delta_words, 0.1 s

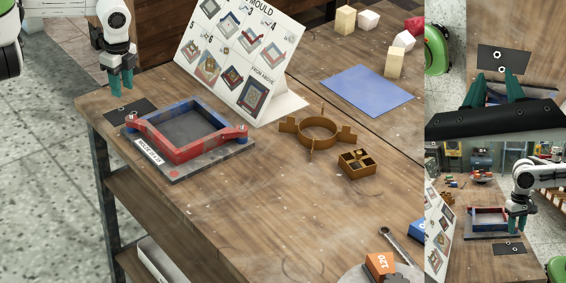R -255 1068 1541, 0 100 0, 58 0 81, 36. Base. Camera 1164, -1 63 77, 100 1 0

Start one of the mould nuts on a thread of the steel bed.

R left 13 down 31 away 18 ccw 3 B500500500
